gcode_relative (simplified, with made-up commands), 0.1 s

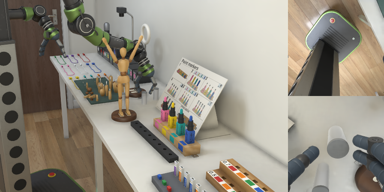R 557 -274 79, -3 5 -100, -52 85 5, 45, tips 0 -32 146, 12 30 147, -12 31 147. L 236 160 243, 0 0 -100, 57 -82 0, 126, tips 0 75 145, 12 -74 147, -12 -74 147. Base. Camera -569 -1673 697, 59 73 -34, 78 -62 1

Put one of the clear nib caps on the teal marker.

T1 G91 G1 X0.0 Y0.2 Z-4.0 A0.0 B0.0 C0.0 S45.4
